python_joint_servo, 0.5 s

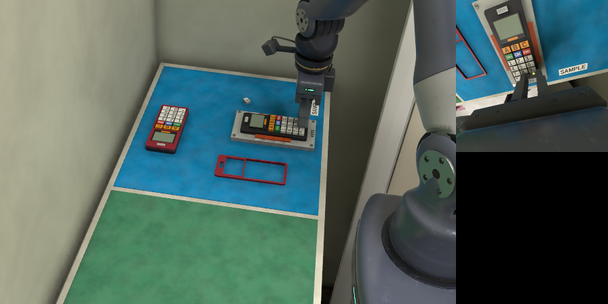R joints 56 38 104 0 37 123, 275 -315 37, 0 0 -100, 1 -100 0, 19. Torso joints 537. Base. Camera 318 643 772, 8 -74 -66, -99 -15 5
arm.servo_j([0.973, 0.664, 1.823, 0.002, 0.651, 2.154])
arm.gripper.move(0.019)
torso.move(0.537)
base.move(0.000, 0.000, 0.000)

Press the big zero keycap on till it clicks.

arm.servo_j([0.968, 0.643, 1.817, -0.005, 0.677, 2.157])
arm.gripper.move(0.026)
torso.move(0.536)
